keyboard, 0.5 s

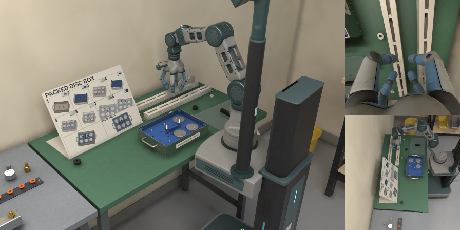R 11 922 1843, 0 100 -2, 15 2 99, 47, tips 0 -33 158, 33 0 157, 0 33 158, -33 0 157. Base. Camera 1022, 0 51 86, 100 0 0

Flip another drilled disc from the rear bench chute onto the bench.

> a9 f4 w87 q6 x1
